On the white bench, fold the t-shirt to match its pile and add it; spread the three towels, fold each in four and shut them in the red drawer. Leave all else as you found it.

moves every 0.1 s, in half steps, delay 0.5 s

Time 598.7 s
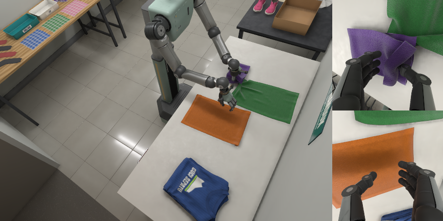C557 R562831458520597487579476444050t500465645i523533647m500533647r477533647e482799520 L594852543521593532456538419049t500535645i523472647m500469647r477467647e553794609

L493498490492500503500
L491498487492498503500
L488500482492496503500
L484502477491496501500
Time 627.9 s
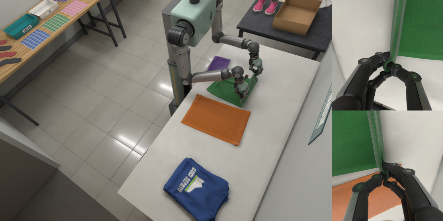C557 R584836487526595482578469445003t500489644i523497645m500509648r477493642e487807513 L621836539526595482422531555003t500506642i523499645m500485648r477510642e557807616

R502500496 B467500501
B481500500
hold
hold
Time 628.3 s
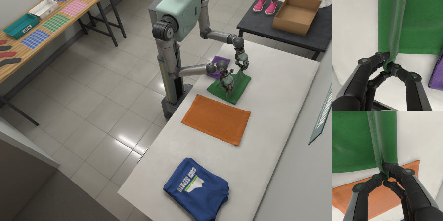C557 R566836500526595482578469445003t500489644i523497645m500509648r477493642e467807528 L603836552526595482422532555003t500506642i523499645m500485648r477510642e536807630

hold
hold
hold
hold
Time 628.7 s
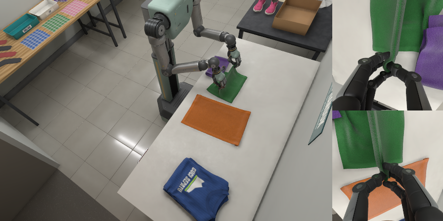C557 R558836505526595482578469445003t500489644i523497645m500509648r477493642e459807534 L594836557526595482422532554003t500506642i523499645m500485648r477510642e528807635

hold
hold
hold
hold
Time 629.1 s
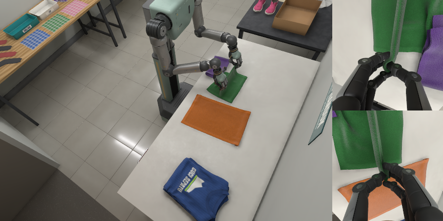C557 R559836504525595482578469445003t500489644i523497645m500509648r477493642e459807533 L595836557526595482422531554003t500506642i523499645m500485648r477510642e528807635

R497498502 L497498502
R495498503
R490504507499500498500 L493504507499500498500
R483512511 L488512511499502498500
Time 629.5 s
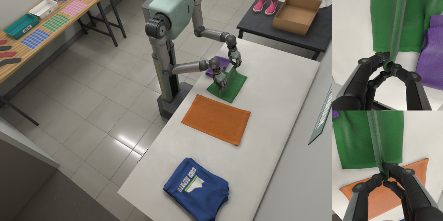C557 R559836504525595482578469445003t500489644i523497645m500509648r477493642e459807533 L595836557526595482422531555003t500506642i523499645m500485648r477510642e528807635

R479516515498502497500 L483516511498502497500
R477518516 L482518512498502497500
R475522517496502498500 L481520515498502497500
R475524517495502496500 L481524515498504497500
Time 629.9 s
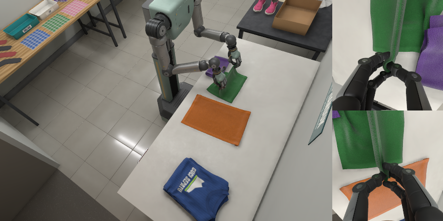C557 R558837505526595482577468445003t500489644i523497645m500509648r477493642e458807533 L594836557526595482422532554003t500506642i523499645m500485648r477510642e528807637

R475528517497502495500 L481526515498504497500
R477528516497502495500 L483526514495502496500
R481528515498502497500 L486526512
R485528513498502497500 L488528511498502497500
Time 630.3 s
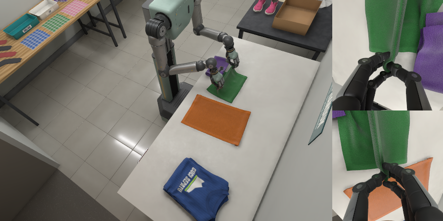C557 R553841509527594480576466445003t500489644i523497645m500509648r477493642e450807531 L591840560528594480424534555003t500506642i523499645m500485648r477510641e526807644

R487528509 L490528510
R488526508499502498500 L491526508499502498500
R490524507499502498500 L493524507499502498500
R492522506498500497500 L495522506499502498500
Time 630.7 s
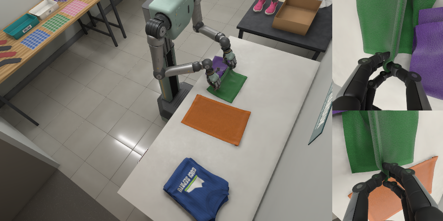C557 R549847512530593477574462444003t500489644i523497645m500509648r477493642e442805526 L588846562530593477426538555003t500506642i523499645m500485648r477510641e527807653

R495520503 L496520505
R497514502 L498516504499500498500
R497508502
hold
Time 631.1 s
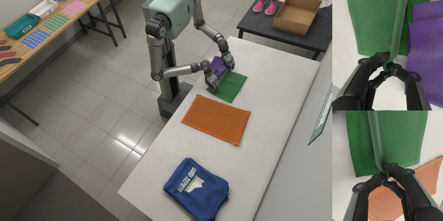C557 R546854514531592476572460444003t500489644i523497645m500509648r477493642e438804522 L586852564532592476427540556003t500506642i523499645m500485648r477510641e530805659

hold
L498500501
hold
Rt500520490i500492496m500482492r500499500 Lt500485492m500517493r500500499
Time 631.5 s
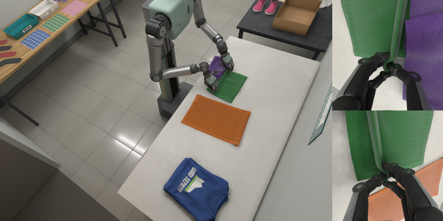C557 R546856515532591475572459444003t500489644i523497645m500509648r477493642e437803521 L586855564532591476428540556003t500506642i523499645m500485648r477510641e533804662

R500496500502500503500t500509495i500504500m500493496r500510503 L500494500503502505500t500496497i500498499m500508496r500489503
R498496501506502508500t500489500i500522502m500511498r500528505 L500488500507502510500t500516502i500486500m500493498r500475505
R497498502507502510500t500477501i500534502m500519498r500533505 L498488501509500513500t500526503i500472501m500485498r500463505
R495498503507500510500t500474501i500532501m500518498r500527502 L498488501511500512500t500530503i500474501m500482498r500467503
R495496503507500510500t500480501m500517499r500518500 L498490501510500510500i500480501m500485500r500480501
R493496505507500510500t500491501i500509500m500510500r500511500 L497490502510500510500t500511500i500489500m500493500r500487500
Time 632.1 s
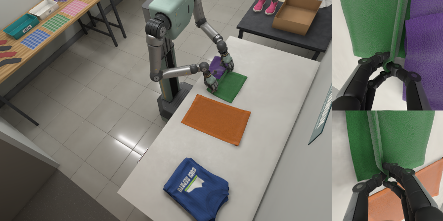C557 R546856514532592475572460444003t500489644i523497645m500510648r477494642e438804522 L586855564532592476428540556003t500506642i523499645m500485648r477510641e531805660

R493496505508500509500t500497500i500503500m500505500 L497490502511500512500t500504500
R493498507508500509500 L495490503511500512500
R493498507507500510500 L493492505509500513500m500501500
R490498507507500510500 L495494506509500513500
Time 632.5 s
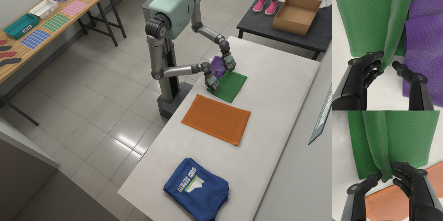C557 R545856515524595481575469441042t500468645i523530647m500528646r477526646e441806530 L585853564522596483424528559045t500531645i523472646m500468646r477474646e522808648

R487498506508500512500 L493494505510500510500
R485498510508500512500 L490496507510500510500
R481496515508500512500 L485496510510500510500
R476498519511500512500 L482496512510500510500
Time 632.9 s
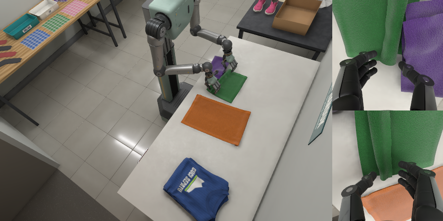C557 R544856516518597486577477440050t500465645i523533647m500533646r477533647e445807537 L584852565514598489423517561051t500535645i523467646m500466646r477467646e519808638

R472498519511500512500 L479496515510500510500
R474498518509500513500 L480496514507500510500
R477498516509500513500 L482498512507500510500e493496478
R481496511508500512500 L485496510508500509500
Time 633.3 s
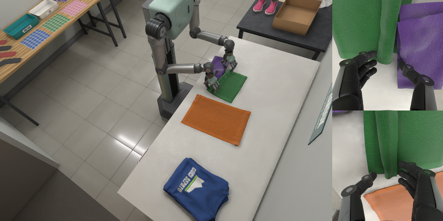C557 R541856517510599492578487439050t500465645i523533647m500533646r477533647e447808541 L582851566504600496421506562050t500535645i523467646m500467646r477467646e518807632

R484486508501500502500 L491486508503498501500
R488472503494498492500 L495476511495494493500
R486462500492498488500 L496466512490492490500
R486458497489498488500 L497462514490490490500
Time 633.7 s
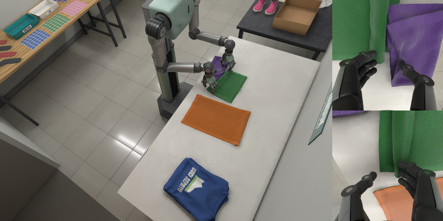C557 R535855521501600499579499438050t500465645i523533647m500533646r477533647e449808546 L578850569497600502422496562050t500535645i523467646m500467646r477467646e515807628

R489466495490498490500 L502470511492484491500
R494476495494498492500 L508480509493478493500
R495482493495498493500 L516484506493472493500
R495484493495498493500 L519484504492468496500
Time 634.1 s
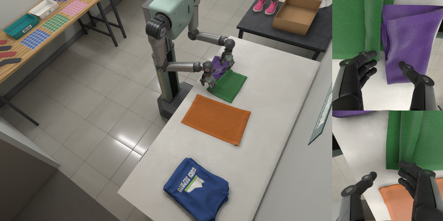C557 R532850522502600498579497439050t500465645i523533647m500533646r477533647e444808546 L576846571498600501419498559050t500535645i523467646m500467646r477467646e512807630

R494486495495498493500 L523486501492468496500
R493486493495498493500 L526486499492470496500
R494488492494498495500 L530488499491468494500
R495490493494498495500 L531490496491468494500
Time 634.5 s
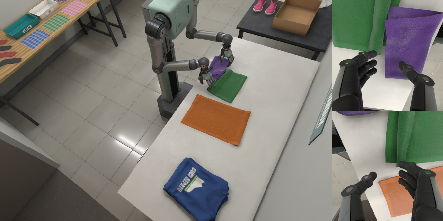C557 R531845521509599494580489441050t500465645i523533647m500533646r477533647e439807544 L578841573504600496413506548050t500535645i523467646m500467646r477467646e511807633

R495492493497496495500 L529490497492470496500
R495492493497496495500 L529492497492470496500
R494492495495498493500 L528494498492468496500
R494494495495498493500 L523496499495470496500
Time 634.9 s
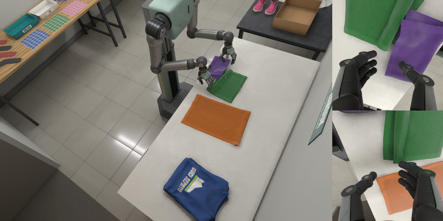C557 R530842519514599490580483442050t500465645i523533647m500533646r477533647e436807543 L584838573509599491404511525050t500535645i523467646m500467646r477467646e514808635

R495496493 L522498500496468498500
R497496495499498498500 L519500499497468502500
R495496496 L519500499498468504500
R495496496500498500500 L519500499499468506500
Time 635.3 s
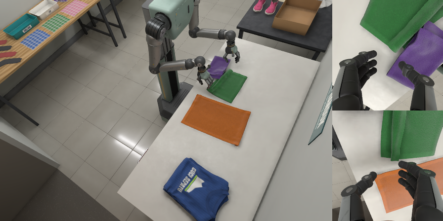C557 R529840518518597487580477445050t500465645i523533647m500533646r477533647e432806542 L591837572516598488401516498050t500535645i523467646m500467646r477467646e519808636

R495496496500498500500 L517502500499468506500
L516502499499468506500
R497498495499498498500 L516502499499468506500
R497498495 L516502499499468503500
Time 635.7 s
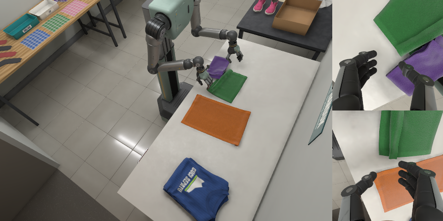C557 R528840516521597486581475446050t500465645i523533647m500533646r477533647e431806543 L596837571518598489404515477050t500535645i523467646m500467646r477467646e525807637

R496496498500498500500 L516504499499468503500
R496496498500498500500 L516504499499468506500
R496498498499498498500 L514506500499468506500
R496498498499498498500 L513506501498470504500
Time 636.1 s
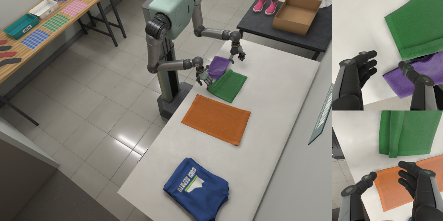C557 R528839515521597486581475448050t500465645i523533647m500533646r477533647e431806544 L600837571515599493413510452050t500535645i523467646m500467646r477467646e530807636

R496498498 L513508501499470503500
R497498499500498500500 L510508500499474503500
L506504501499484503500
L500500500
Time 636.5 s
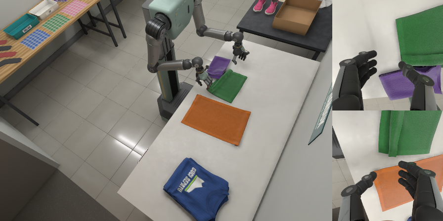C557 R527839514522597486582474449050t500465645i523533647m500533646r477533647e431806546 L604839570513599496427507432050t500535645i523467646m500467646r477467646e534806634

hold
hold
B500499500
B499493500
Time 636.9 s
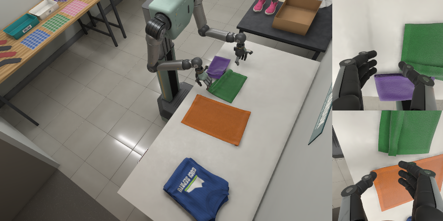C557 R527839514522597487583474450050t500465645i523533647m500533646r477533647e431806547 L606840570511599498440505420050t500535645i523467646m500467646r477467646e537805633

B499483501
R495500496 B499471502
B498460502
B497450502
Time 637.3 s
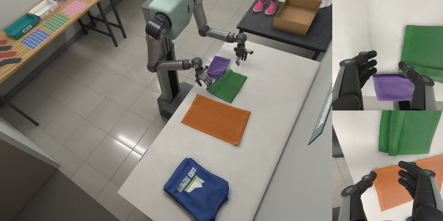C557 R527839514522597487583474450050t500465645i523533647m500533646r477533647e430806547 L606840570511599498441505419050t500535645i523467646m500467646r477467646e537805633

B497443502
B497439503
B496436503
B496436503
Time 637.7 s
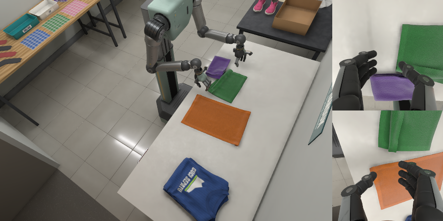C557 R523839508522597486583474450050t500465645i523533647m500533646r477533647e424806538 L601841564511599497441504419050t500535645i523467646m500467646r477467646e530805624

B496435503
B497438503
B497444503
B497451502
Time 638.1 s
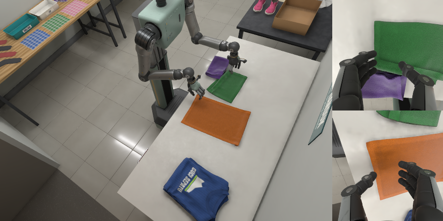C557 R505839484522597487583474451050t500465645i523533647m500533646r477533647e409806517 L584840542511599498442505419050t500535645i523467646m500467646r477467646e514805604

B498460502
B499470501
B499481501
hold
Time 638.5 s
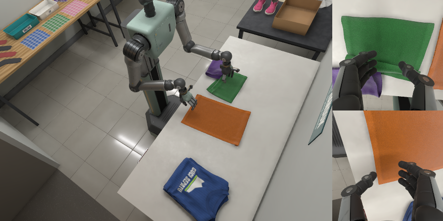C557 R491839465522597487584474452050t500465645i523533647m500533646r477533647e393806495 L569840523511599498443505418050t500535645i523467646m500467646r477467646e498805583

hold
hold
L504500507500502500500t500504500i500496500m500496500r500496500 B500499500
L506502506500504500500t500507500i500493500m500492500r500492500
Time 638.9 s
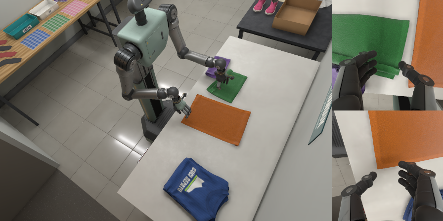C557 R482839452523597487584474452050t500465645i523533647m500533646r477533647e385806483 L560840511511599498443505418050t500535645i523467646m500467646r477467646e489805572

L507502507501504502500t500511500i500490500m500489500r500489500
L509504511501504502500t500512500i500488500m500488500r500488500
L514504515501506502500t500513500i500488500m500488500r500488500
L515506516499506503500t500513500i500488500m500488500r500488500
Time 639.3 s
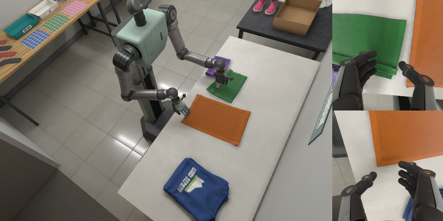C557 R482839453522597487584474452050t500465645i523533647m500533646r477533647e385806483 L560841511511599498443505418050t500535645i523467646m500467646r477467646e489805572

L518506517499506503500t500513500i500488500m500488500r500488500
L518506517501508502500t500513500i500488500m500488500r500488500
L518506517501508502500t500512500i500488500m500488500r500488500
L518506517501508502500t500511500i500489500m500489500r500489500
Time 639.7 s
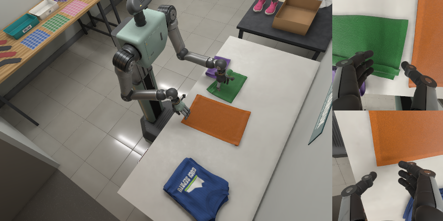C557 R482839452522597487584474452050t500465645i523533647m500533646r477533647e385806483 L562842513510599498440505420072t500545645i523456647m500456646r477455646e489805571

L519506519501508502500t500513500i500491500m500492500r500492500
L520506520501508502500t500510501i500490500m500491500r500491500
L520508520502508503500
L520508520502508503500t500504500m500495500r500496500
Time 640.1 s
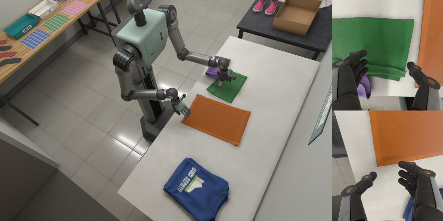C557 R482839452522597487584474452050t500465645i523533647m500533646r477533647e385806483 L566843516508600498436504424100t500559645i523442647m500441647r477441647e490805569

L520506520501508502500i500499500
L519506519499508503500
L519506519499508503500
L518506517501508502500
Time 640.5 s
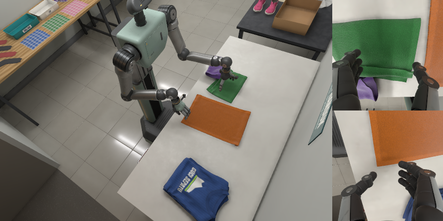C557 R482839452522597487584474452050t500465645i523533647m500533646r477533647e385806483 L571845521505600499431503428126t500573646i523427647m500428647r477427647e492804568

L516506518501506502500
L515506516501506502500
L514506515501506502500
L513504513501504502500
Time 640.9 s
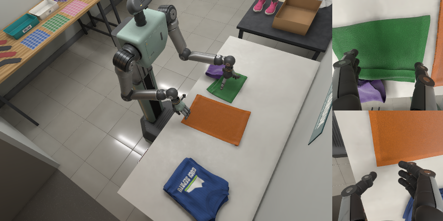C557 R482839452522597487584474452050t500465645i523533647m500533646r477533647e385806483 L576847525503600498426501433126t500575645i523426647m500425647r477426647e494803567

L509502511501504502500
L508502509501504502500
hold
hold
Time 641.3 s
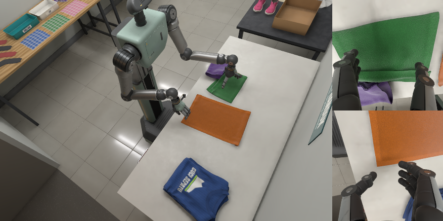C557 R482839452522597487584474452050t500465645i523533647m500533646r477533647e385806483 L579849528501600499423500436126t500576645i523426647m500425647r477426647e497802567

L498498501
hold
L498500501
L497510502
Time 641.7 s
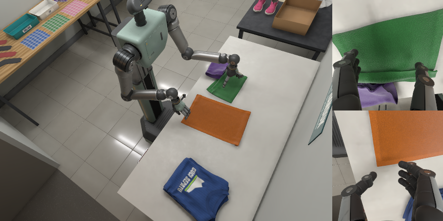C557 R482839452522597487584474452050t500465645i523533647m500533646r477533647e385806483 L581850530500600500421500438126t500576645i523426647m500425647r477426647e499801566

L492522503
L491524504
L489522505
L489520505499502498500
L489518505
L488514508
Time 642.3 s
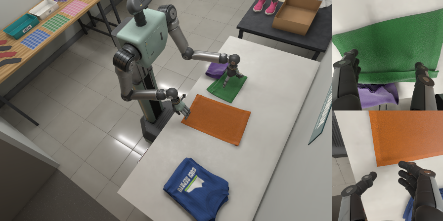C557 R482839452522597487584474452050t500465645i523533647m500533646r477533647e385806483 L581852530500600500421500438126t500576645i523426647m500425647r477426647e498802567

L488510508
L487508509
L485504510
L482502512
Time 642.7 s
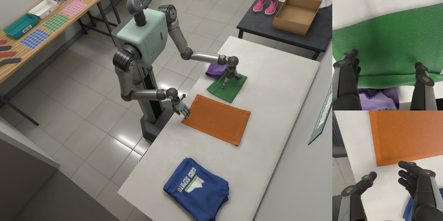C557 R482839452522597487584474452050t500465645i523533647m500533646r477533647e385806483 L579857531500600500421500439126t500576645i523426647m500425647r477426647e496803568

L480500513
L480498513
L478500514
L480498513502500499500
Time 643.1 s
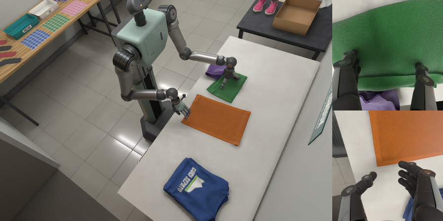C557 R482839452522597487584474452050t500465645i523533647m500533646r477533647e385806483 L576859533500600500421500439126t500576645i523426647m500425647r477426647e493804569

L480496513
L480490513502500496500
L477488512502500496500
L478486514504500495500
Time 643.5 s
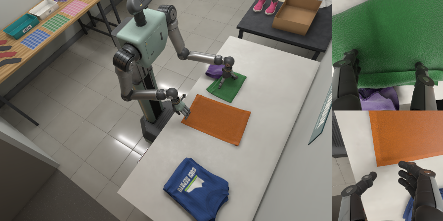C557 R482839452522597487584474452050t500465645i523533647m500533646r477533647e385806483 L573859535500600500421500439126t500576645i523426647m500425647r477426646e489805572

L478484514506500494500
L479482511506500494500
L478480514505498492500
L478482514505500492500
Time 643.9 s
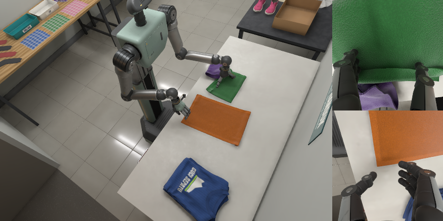C557 R482839452522597487584474452050t500465645i523533647m500533646r477533647e385806483 L568858538503600501421503439126t500576645i523426647m500425647r477426646e484806575

L478486514506500494500
L475488513506500494500
L475490513506500494500
L476492515504500495500
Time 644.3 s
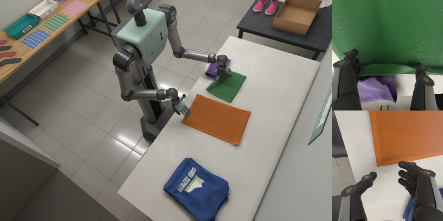C557 R482839452522597487584474452050t500465645i523533647m500533646r477533647e385806483 L564855541507600505421508439126t500576645i523426647m500425647r477426646e481807582

L475494516502500496500
L473496517
L473496517502500499500
L478492514
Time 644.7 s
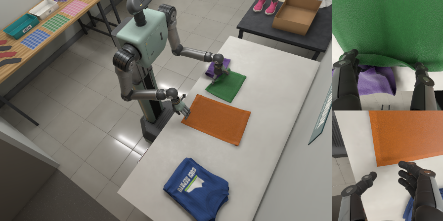C557 R482839452522597487584474452050t500465645i523533647m500533646r477533647e385806483 L560852544512599509422515439126t500576645i523426647m500425647r477426646e478807590

L485488510e485500503
L492480505498500501500
L495474503498500504500
L497472502
